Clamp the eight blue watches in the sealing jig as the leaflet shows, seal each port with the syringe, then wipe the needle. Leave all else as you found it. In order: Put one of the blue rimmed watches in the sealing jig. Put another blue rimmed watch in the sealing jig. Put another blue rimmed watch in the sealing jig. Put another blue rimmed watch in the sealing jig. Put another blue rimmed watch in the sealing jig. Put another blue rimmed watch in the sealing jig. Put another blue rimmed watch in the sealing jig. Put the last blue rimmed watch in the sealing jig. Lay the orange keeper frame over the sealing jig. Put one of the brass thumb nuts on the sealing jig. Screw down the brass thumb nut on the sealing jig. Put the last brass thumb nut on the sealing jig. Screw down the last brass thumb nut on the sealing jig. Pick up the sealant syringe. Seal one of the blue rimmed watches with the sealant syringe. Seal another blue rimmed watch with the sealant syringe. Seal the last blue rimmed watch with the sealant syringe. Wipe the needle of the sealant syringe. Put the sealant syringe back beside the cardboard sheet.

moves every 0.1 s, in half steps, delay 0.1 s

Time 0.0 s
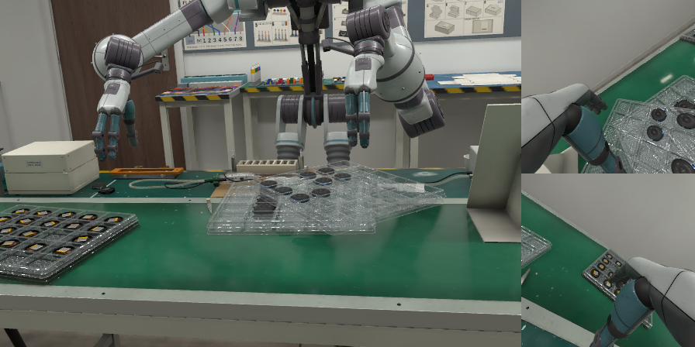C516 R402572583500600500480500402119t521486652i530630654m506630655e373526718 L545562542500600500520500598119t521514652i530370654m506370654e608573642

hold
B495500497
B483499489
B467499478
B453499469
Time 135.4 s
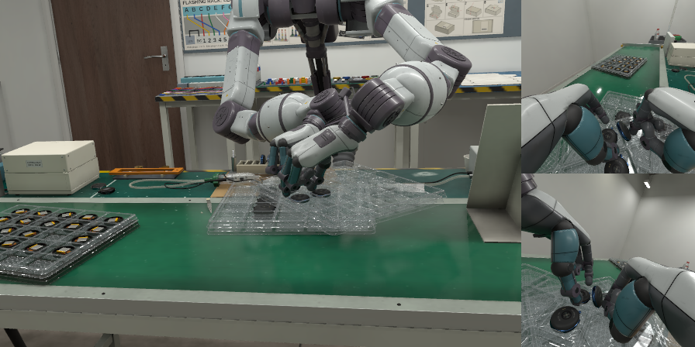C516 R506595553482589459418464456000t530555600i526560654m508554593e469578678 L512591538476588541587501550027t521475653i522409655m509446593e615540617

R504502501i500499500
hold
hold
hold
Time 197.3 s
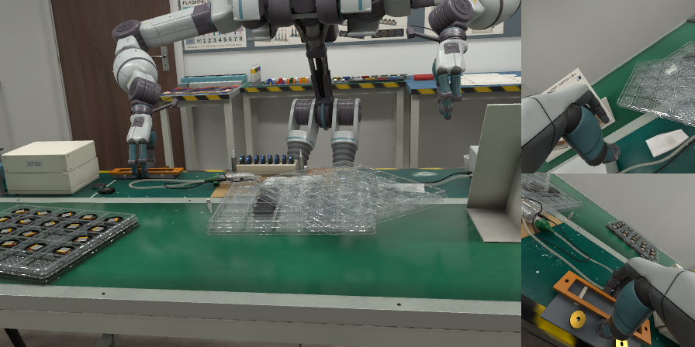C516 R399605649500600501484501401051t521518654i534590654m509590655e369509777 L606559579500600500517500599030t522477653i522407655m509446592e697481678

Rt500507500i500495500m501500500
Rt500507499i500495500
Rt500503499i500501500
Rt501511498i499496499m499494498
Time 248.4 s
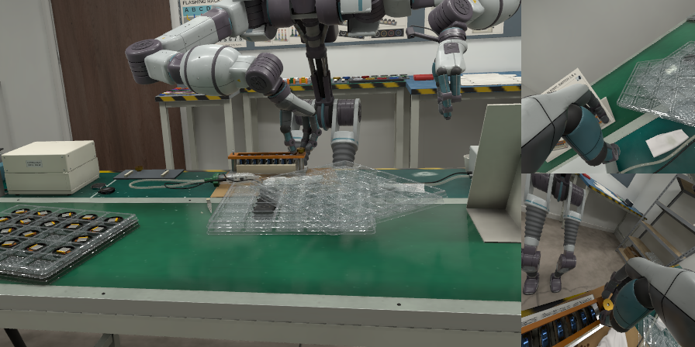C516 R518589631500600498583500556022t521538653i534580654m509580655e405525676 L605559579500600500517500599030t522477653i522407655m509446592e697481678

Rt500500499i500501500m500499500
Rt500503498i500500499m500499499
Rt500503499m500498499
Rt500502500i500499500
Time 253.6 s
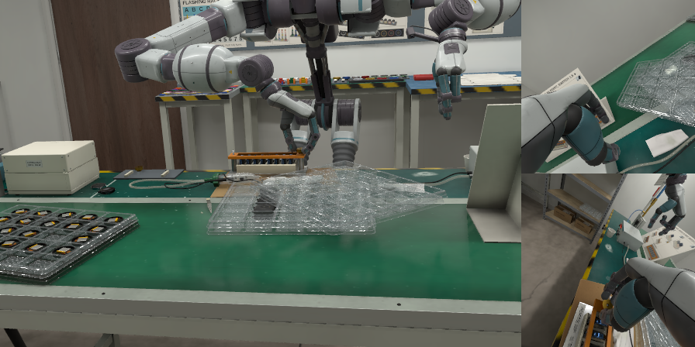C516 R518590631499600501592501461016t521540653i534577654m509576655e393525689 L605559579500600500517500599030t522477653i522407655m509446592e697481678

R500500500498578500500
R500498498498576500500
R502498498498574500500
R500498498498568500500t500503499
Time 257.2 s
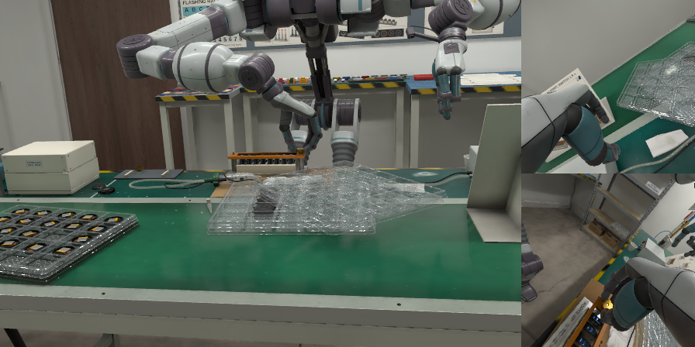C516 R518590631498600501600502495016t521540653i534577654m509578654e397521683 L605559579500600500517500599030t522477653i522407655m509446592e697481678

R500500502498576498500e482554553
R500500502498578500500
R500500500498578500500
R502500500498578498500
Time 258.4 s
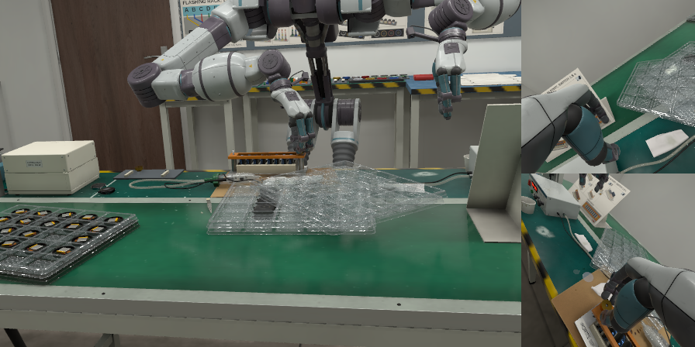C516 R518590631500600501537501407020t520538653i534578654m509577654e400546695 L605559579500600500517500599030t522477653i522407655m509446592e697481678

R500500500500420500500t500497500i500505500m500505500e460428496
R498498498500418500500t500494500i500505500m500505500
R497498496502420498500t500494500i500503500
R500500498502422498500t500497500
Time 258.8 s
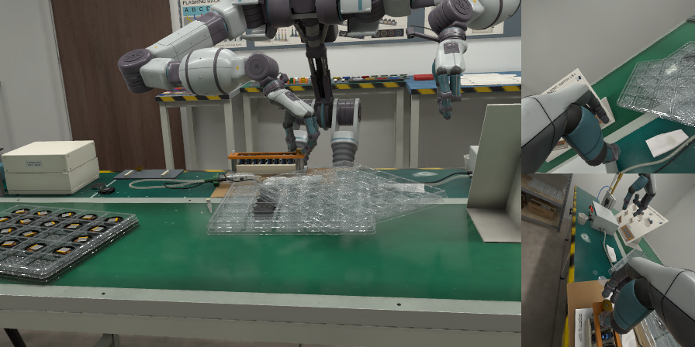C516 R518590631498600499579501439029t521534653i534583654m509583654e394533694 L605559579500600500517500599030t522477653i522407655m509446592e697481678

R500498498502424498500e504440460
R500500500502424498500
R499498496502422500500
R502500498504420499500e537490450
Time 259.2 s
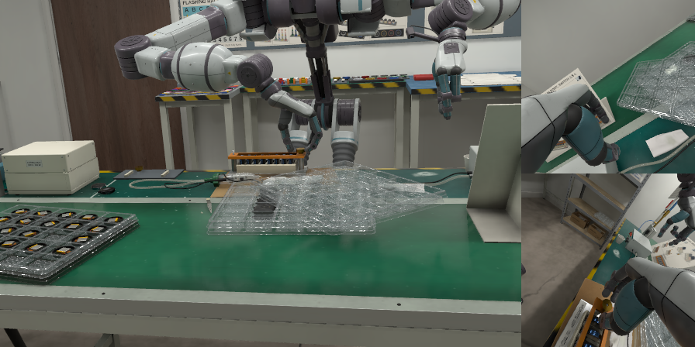C516 R518590631499600498600501497031t521532653i534584654m509584654e395522685 L605559579500600500517500599030t522477653i522407655m509446592e697481678

R502498498502418500500t500503500i500499500m500498500
R502500500502414502500t500506500i500496500m500495500
R502502502502422502500e557500441
R502500500502450502500t500505500i500496500m500495500
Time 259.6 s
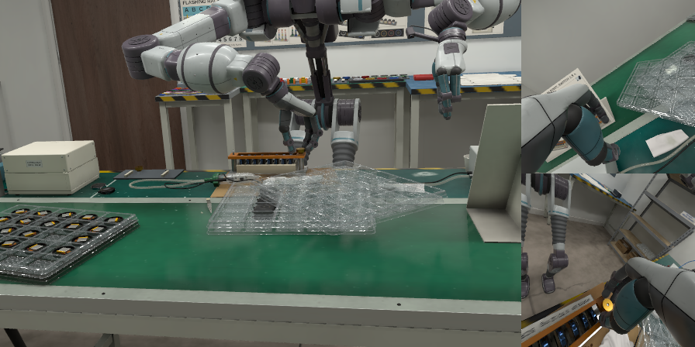C516 R518590631500600499585501552023t521537653i534581654m509580654e405522674 L605560579500600500517500599030t522477653i522407655m509446592e697481678

R500500500502478502500t500504500i500496500m500495500
Ri500496500m500501500
Rt500501499i500501500m500499499
R500500500t501504499i499500500m499498499
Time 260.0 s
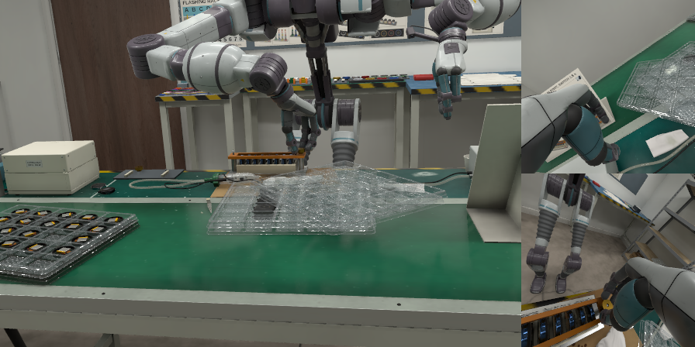C516 R518590631500600499580500560019t521538654i534577654m509579655e407521672 L605559579500600500517500599030t522477653i522407655m509446592e697481678

hold
R500500500500506500500t501503500
R500500500500530500500t500503499
R500500502500554500500
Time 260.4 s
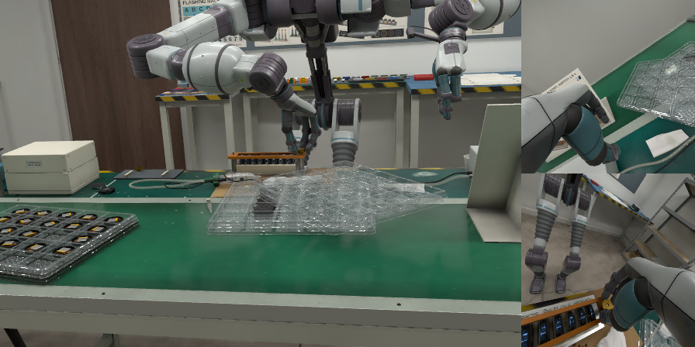C516 R518590631500600500582501557018t522539653i533578655m509578654e407521672 L605560579500600500517500599030t522477653i522407655m509446592e697481678

R498500502500570500500t500504499i500499500m500497500e451494547
R498500502500576498500t501504499i500498499
R500498500500578498500t501505499m500498499
R500498500498576498500i500497499m500497499
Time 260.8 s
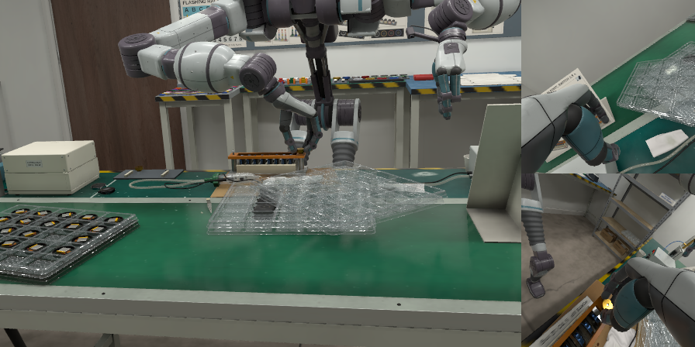C516 R518590631499600501599501511017t521540653i534578654m509577655e399520680 L605559579500600500517500599030t522477653i522407655m509446592e697481678

R500498502498576498500e469522549
R500500502498574498500e480548551
R500500500498576498500t501505499
R500500500498576498500
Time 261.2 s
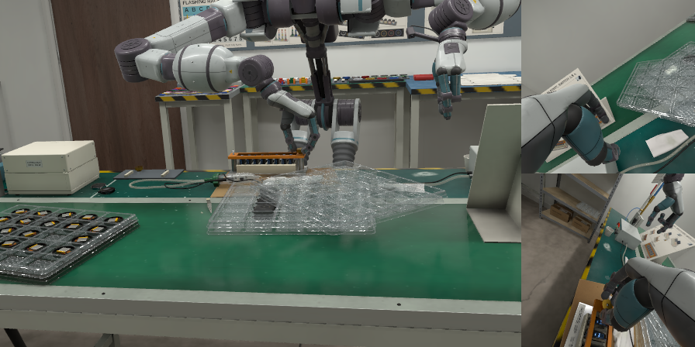C516 R518590631499600501591502458016t521540653i534577654m509576654e393524689 L605559579500600500517500599030t522477653i522407655m509446592e697481678

R502500500498578500500
R502498498498576500500
R502498498498572500500
R500500498498564500500t501504499i499499499m500499499
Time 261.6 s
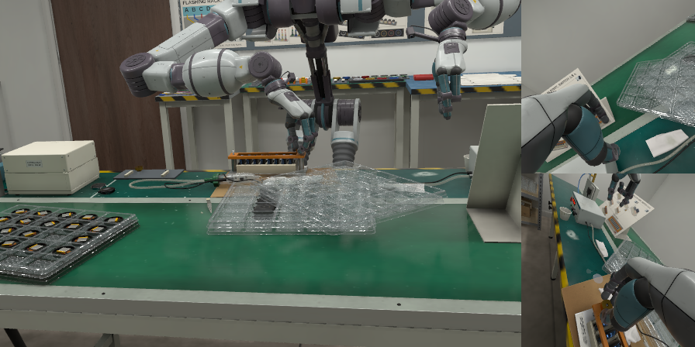C516 R518590631500600502556501417016t521540653i534577654m509575654e395537695 L605559579500600500517500599030t522477653i522407655m509446592e697481678

R500500498496544501500t500501500i500499500m500500499e527536494
R500500498496522503500t499500500i500501500m500501500
R500498498498498502500t500499500
R500500500500474502500i500501500m500502501
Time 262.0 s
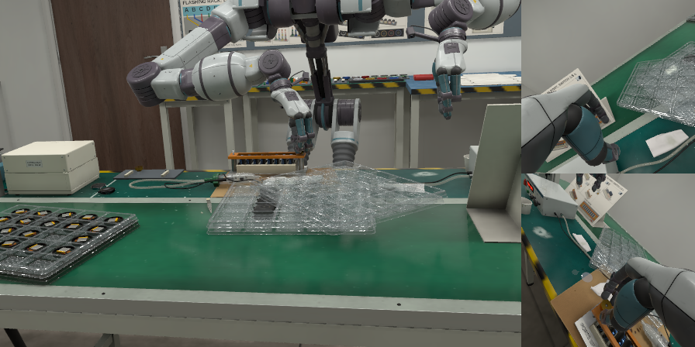C516 R518590631500600500532500405018t521538653i534578654m509576654e400545695 L605559579500600500517500599030t522477653i522407655m509446592e697481678

R500500500500446502500i500502500m500502500
R500500500500424500500t500497499i500504500m500504500e461430500
R498500498500416498500t500494499i500505500m500507500
R498498498500418498500t500494500
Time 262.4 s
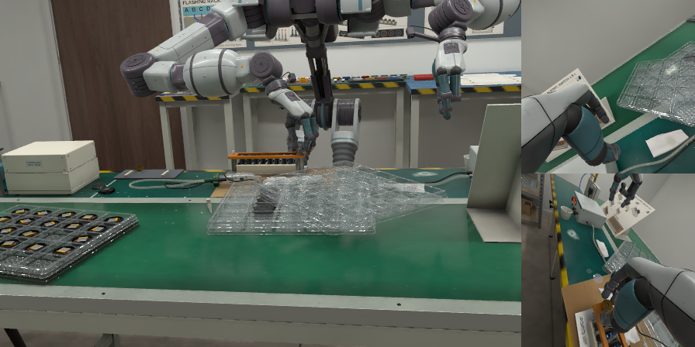C516 R518590631499600500568501426023t521536653i534581654m509579654e395537694 L605559579500600500517500599030t522477653i522407655m509446592e697481678

R500500498502422498500t500497500
R502500498502424498500
R500500498502424500500e513446454
R500500498502422500500
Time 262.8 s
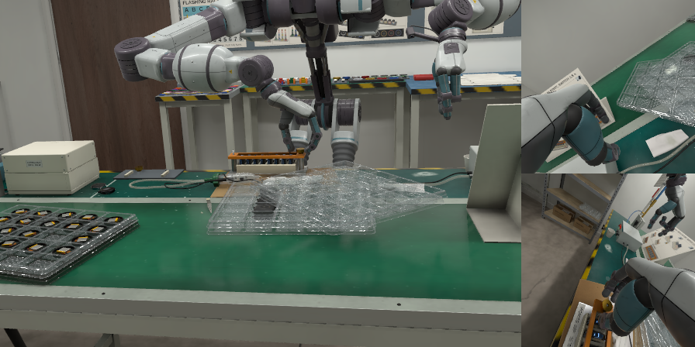C516 R518590631499600499596501473031t521532653i534584654m509584654e393524689 L605560579500600500517500599030t522477653i522407655m509446592e697481678

R499498496502420500500e535496454
R500500500504418499500t500501500i500499500m500498500
R502500500502416500500t500504500i500496500m500495500
R502500498502418500500
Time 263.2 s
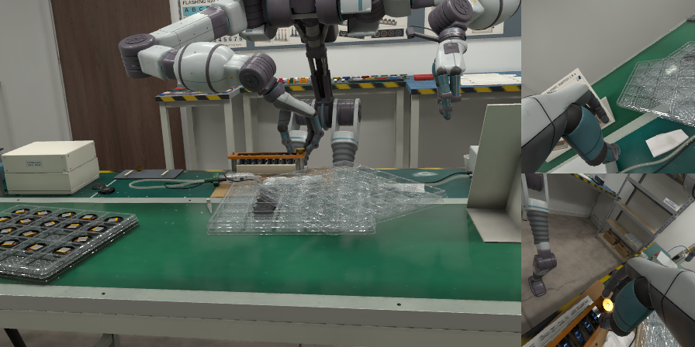C516 R518590631500600499596501530030t521532653i534583654m509583654e399521680 L605559579500600500517500599030t522477653i522407655m509446592e697481678

R502500500502442502500i500496500m500495500
R502498500502472502500t500503500i500496500m500495500
Ri500496501m500501500
Rt500503501i500496501
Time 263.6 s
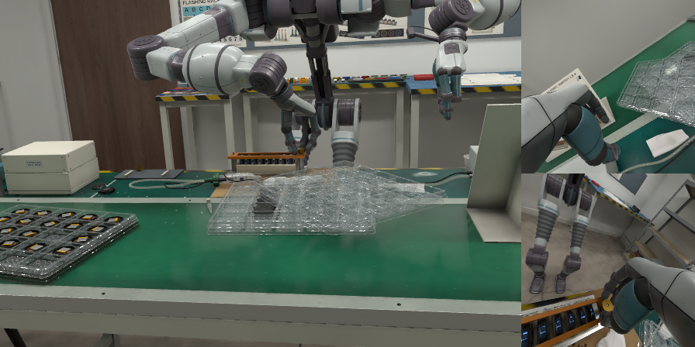C516 R518590631500600499580500560021t521537653i534578654m509578655e407522673 L606560579500600500517500599030t522477653i522407655m509446592e697481678

Rt500503501i500497500
Rt500499500m500499500
Rt500502499i499496499m500497499
Ri499497499
R500500500500514500500t500503499i499496499m500497499
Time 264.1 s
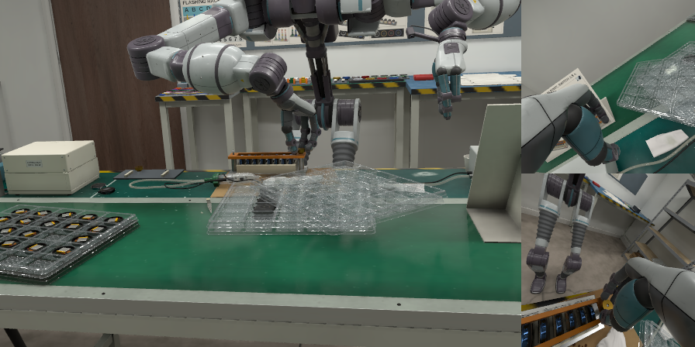C516 R518590631500600500580500560019t521538653i534576655m509579655e407522672 L605559579500600500517500599030t522477653i522407655m509446592e697481678

R500500498500538500500e472496524
R500500498500560500500
R498500500500572500500
R498500500500576498500i499496499e451492551
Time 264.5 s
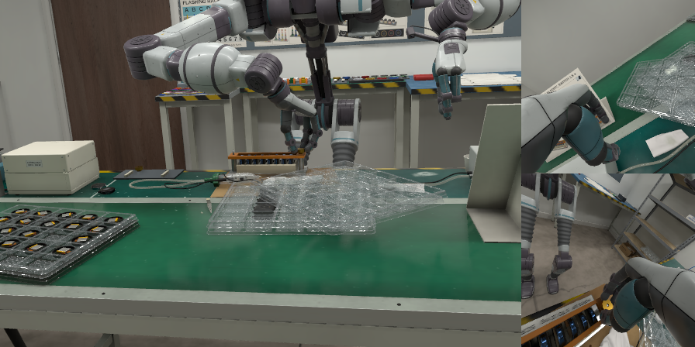C516 R518590631499600500592501539017t521539653i534575655m509578654e403522676 L605560579500600500517500599030t522477653i522407655m509446592e697481678

R500500500498576498500t501503500
R500500498498578498500m500498500
R500500498498578498500t501504499i499496499e474540554
R498500498498578498500t501505499
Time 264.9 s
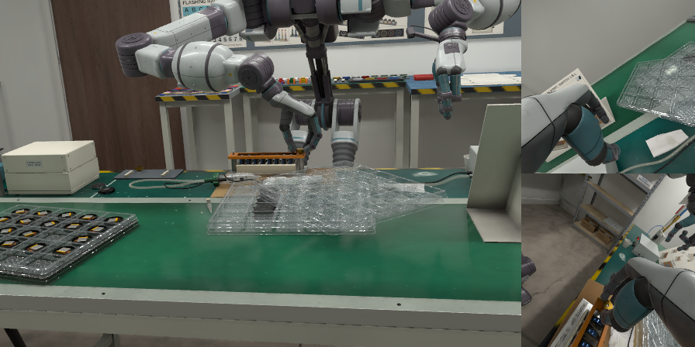C516 R518590631499600501599502486017t521539653i534575655m509577654e395520685 L605559579500600500517501599030t522477653i522407655m509446592e697481678

R498500498498576498500
R500500498498576500500
R500500498498578500500t500504499m500498499
R500500498498576500500
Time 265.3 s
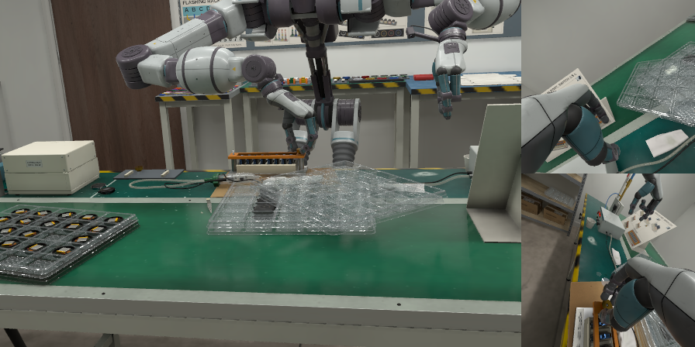C516 R518590631499600501577501436016t522539653i534575655m509577654e393532694 L605559579500600500517500599030t522477653i522407655m509446592e697481678

R499500496498570500500
R499500496498556500500t500502499i499498499m500499500
R498500498498536500500t500501500i500501500m500501500
R498502500498510502500t500501500
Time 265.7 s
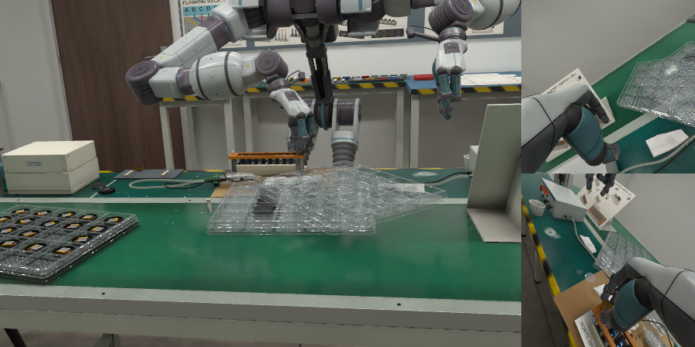C516 R518590631501600501537501407016t522538653i534575655m509575654e399545695 L605559579500600500517500599030t522477653i522407655m509446592e697481678

R500502500498488502500t500501500i500501500m500502500
R500500500500462502500t500499500i500501500m500502501e475462499
R500502500500434502500i500501500m500503501
R500502500500418500500t499495499i500505499m500505500
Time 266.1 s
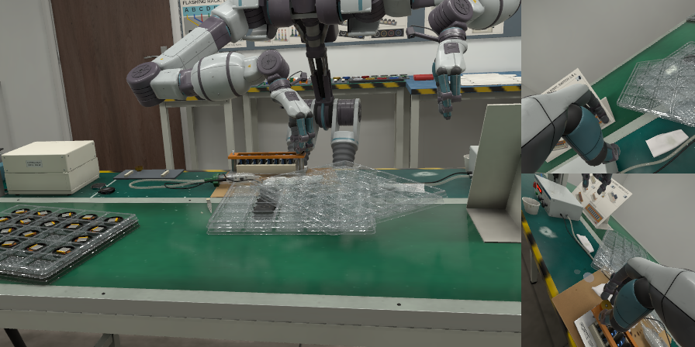C516 R518590631499600500542500409019t522537654i534577655m509577654e398543695 L605559579500600500517500599030t522477653i522407655m509446592e697481678

R500500500502416498500t499493499i499509499m500506500
R500498500502418498500t499495500m500504500e481424475
R500498498502420498500t500499500i500503500
R502498498502422498500i500499500e506438458
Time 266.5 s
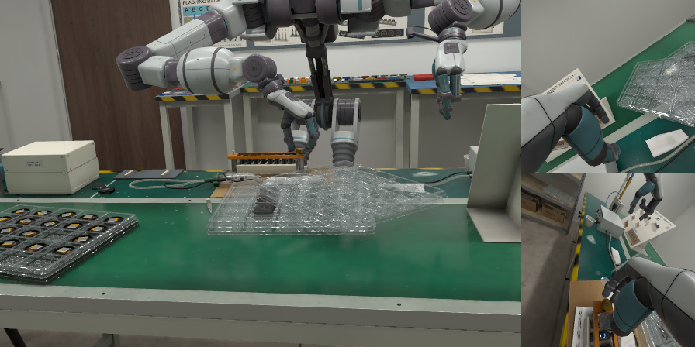C516 R518590631498600500585501447033t521531653i534585654m509583655e393529692 L605559579500600500517500599030t522477653i522407655m509446592e697481678

R502500498504424497500
R500498498502422498500
R502498500502420498500i500499500
R502498498502416500500t500502500i500498500m500497500
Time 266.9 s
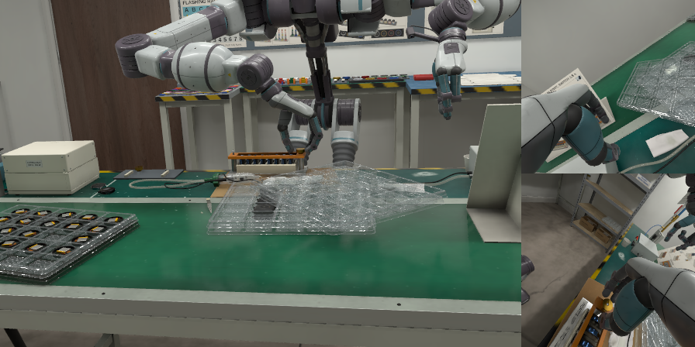C516 R518590631499600499600501499031t521532653i534584654m509584655e396521684 L605560579500600500517500599030t522477653i522407655m509446592e697481678

R502500500502412502500t500505500i500496500m500495500
R504498499502426500500t500504500i500496500m500495500
R504498499502456500500t500503500i500496500m501500500
R502500500502482502500t500503500i500496500
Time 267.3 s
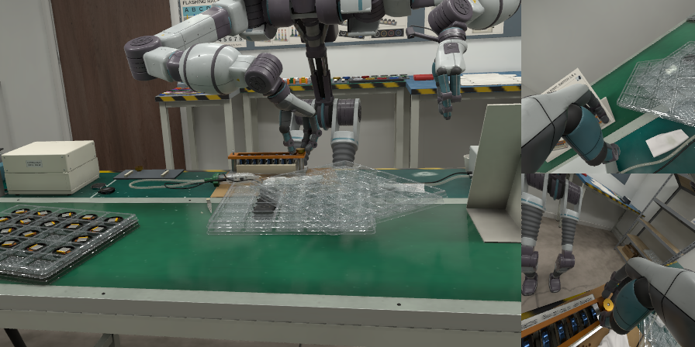C516 R518590631500600499584501554024t522536653i534581654m509580655e405523674 L605560579500600500517500599030t522477653i522407655m509446592e697481678

Ri500496500
Rt500503500i500496500m500501500
R500500500500500500500t500499500i500499500m499499500
Rt500502499i500499499m499497499
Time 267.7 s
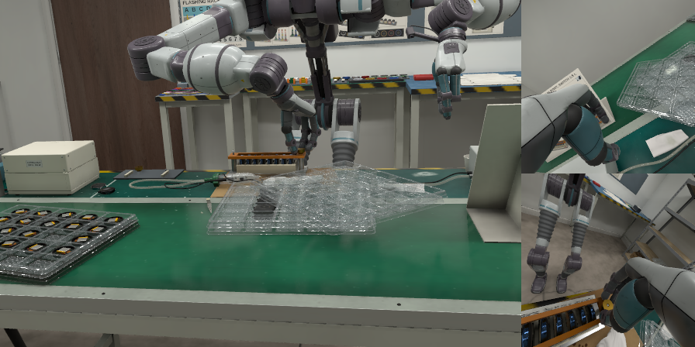C516 R518590631499600500580501560020t522538653i534577655m510581655e408523672 L605559579500600500517500599030t522477653i522407655m509446592e697481678

R500500500500512500500
R500500500500536500500i499498500
R500498500500558500500t500502500e456500542
R498498500500570498500
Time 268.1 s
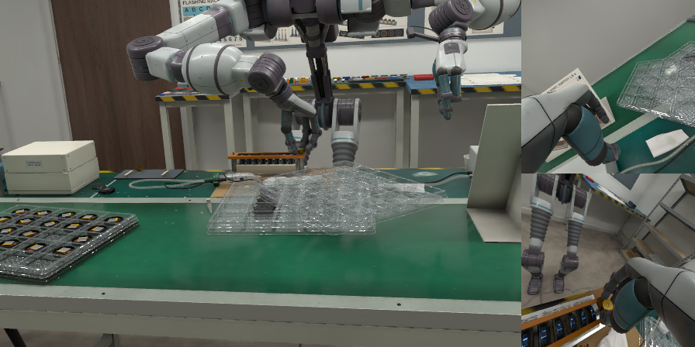C516 R518590631499600500586501551019t521539652i534577654m509579654e406523674 L605560579500600500517500599030t522477653i522407655m509446592e697481678

R500498500500576498500i500498499e451490549
R500500500500578498500m500499500
R500498500498578498500t500502500
R500500500498576498500t500503499i499497499m500498499e473538555
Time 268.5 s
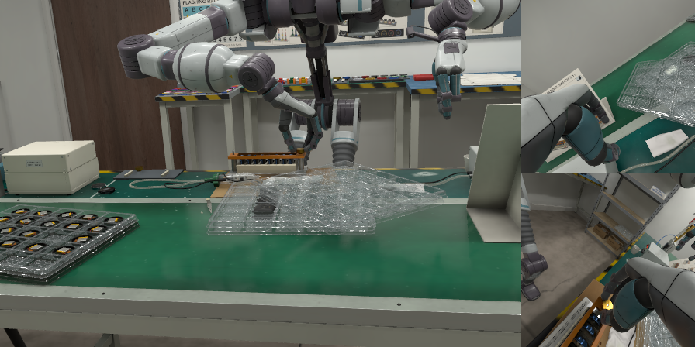C516 R518590631498600501600502501018t521539653i534577655m509578654e396521683 L605559579500600499517501599030t522477653i522407655m509446592e697481678

R500500500498576498500
R500500500498578498500t500503499m500498500
R500498500498578500500
R502500498498578500500i499496499
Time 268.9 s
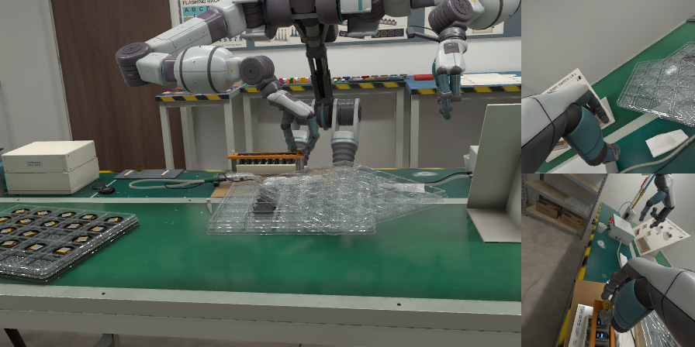C516 R518590631499600501582501442017t521540652i534577654m509577654e393532694 L605559579500600500517500599030t522477653i522407655m509446592e697481678

R502500498498574498500
R500500498498570500500t501504499
R500500498498558500500t500503500i500499500
R500500498498538502500t500501500i500500499
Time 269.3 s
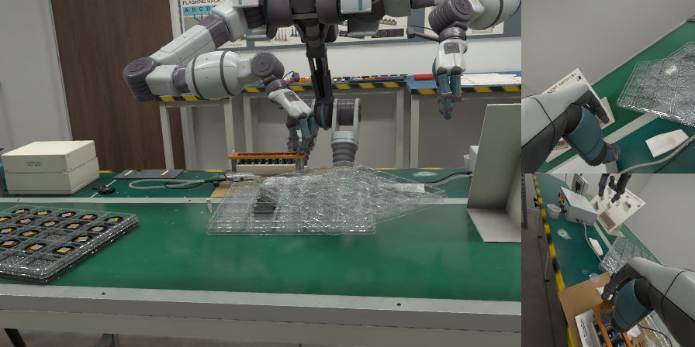C516 R518590631500600501547501412017t522539653i534576654m509576654e397542696 L605559579500600500517500599030t522477653i522407655m509446592e697481678

R500500498498514502500t500500499i500501500m500501500
R500500498498490502500t500500499i500501500m500502500
R500502498498464502500t500500499i500501500
R498502500500436500500t500499500i500502500m500502500e464442501
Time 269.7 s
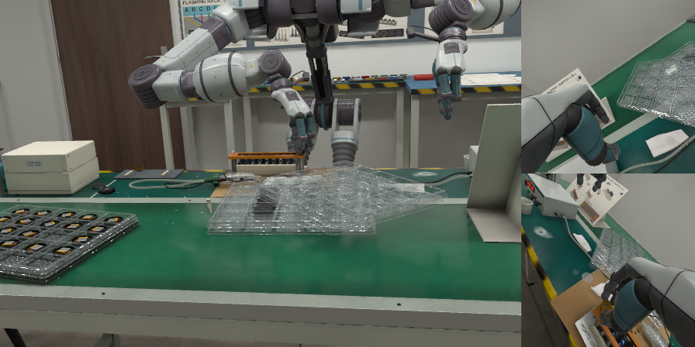C516 R518590631500600500535500406020t521537653i534577654m509577654e400546695 L605559579500600500517500599030t522477653i522407655m509446592e697481678

R498500500502420500500t500496500i500504500m500504500
R498498498502418498500m500504500
R500500498502420498500i500503500m500504500
R500500498502422498500i500502500
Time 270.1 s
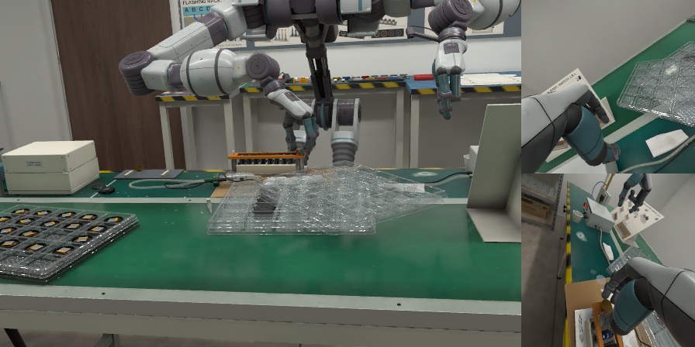C516 R518590631498600500576501434026t521534652i534581654m509581654e394534694 L605559579500600500517500599030t522477653i522407655m509446592e697481678

R502498500502422498500i500502500e504438458
R502498500502424498500t500499501
R500498498502422500500m500501501e525470452
R500502500502420500500
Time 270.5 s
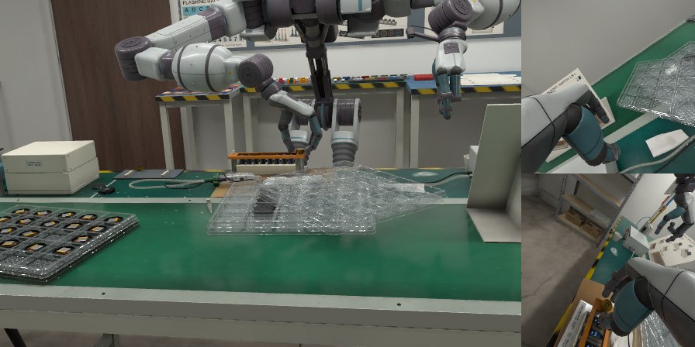C516 R518590631499600499599501484030t521533653i534583654m509583654e394522687 L605559579500600500517500599030t522477653i522407655m509446592e697481678

R502500498502418500500t500502500i500498500m500498500
R502500500504414499500t500505500i500496500m500495500e557504441
R504498499504422499500t500505500m500495500
R504498499502452500500t500504500i500496500m500495500
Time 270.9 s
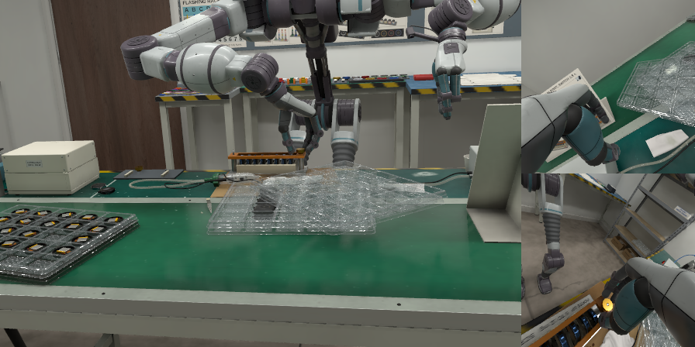C516 R518590631500600499591501541027t521534653i534582654m509582654e403522677 L605559579500600500517500599030t522477653i522407655m509446592e697481678

R502500500502480502500t500504500i500496500m500495500
Rt500504500i500496500
Rt500502499i499500500m500499499
R500500500500500500500
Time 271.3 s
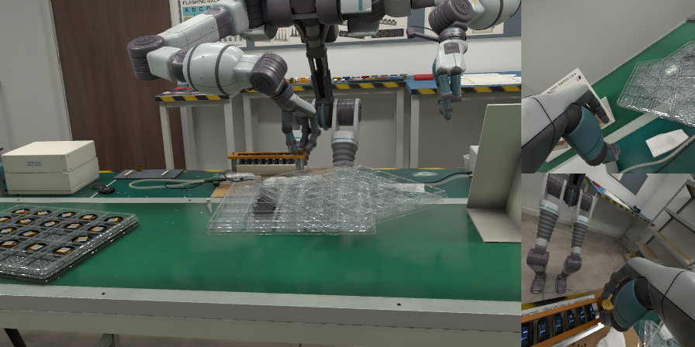C516 R518590631500600500580500560018t522538653i534578655m509577655e408522672 L605559579500600500517500599030t522477653i522407655m509446592e697481678

Rt500502499m500499499
R500500500500510500500t500504499i500498499m500497499e491494506
R498500500500534500500e474494522
R498500500500556500500t500503500
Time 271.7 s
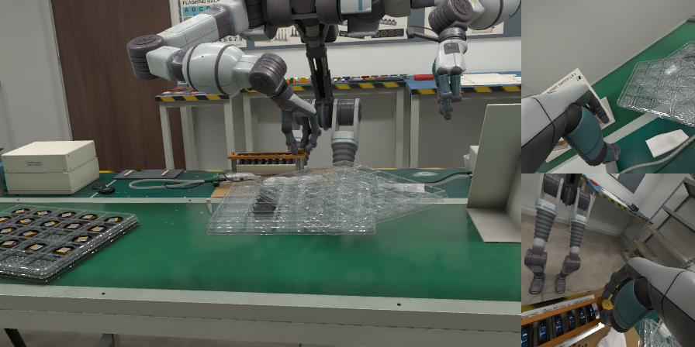C516 R518590630500600500583500556018t521539653i533578654m509577654e407522672 L605560579500600500517500599030t522477653i522407655m509446592e697481678

R498500500500570500500t500503500i500498500
R498500500500576498500t501504499m500497499e451492551
R498500500500578498500i500497499
R500500500498576498500
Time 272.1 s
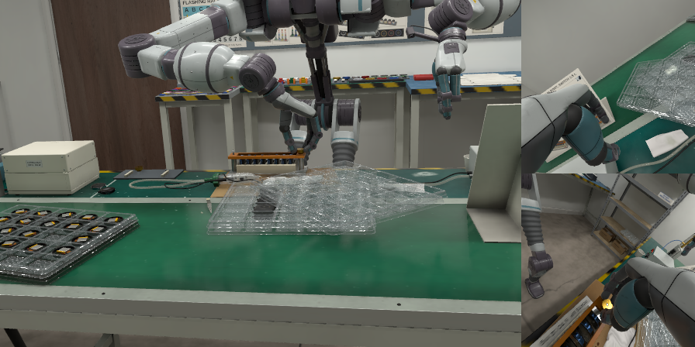C516 R518590631499600501600501509016t521540653i534578655m509577654e399521680 L605559579500600499517501599030t522477653i522407655m509446592e697481678

R500500500498574498500i499497499e472530551
R498500500498574498500e480554553
R498500500498576498500m500499500
R498500500498578500500
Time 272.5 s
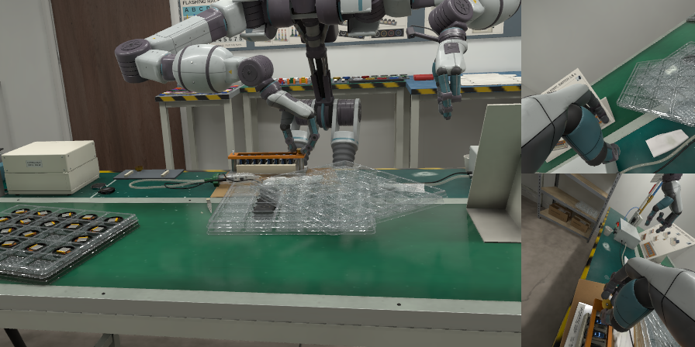C516 R518590631499600501590501457016t521540653i534578654m509575654e393525690 L605559579500600500517500599030t522477653i522407655m509446592e697481678

R500500500498578500500
R500500498498576500500
R500500498498572500500
R500500498498562500500t500503500i500498500e532550497
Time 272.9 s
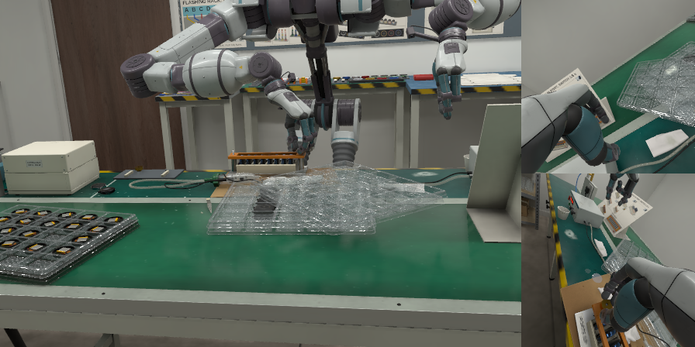C516 R518590631500600501554501416016t522540653i534578654m509575654e395538695 L605559579500600500517500599030t522477653i522407655m509446592e697481678

R500500500498542500500t500501500i500499500m500499500
R500500500t500500499i500501500m500501500
R500500502498494502500t500500499
R502500502500470502500t500499500i500501500m500502500
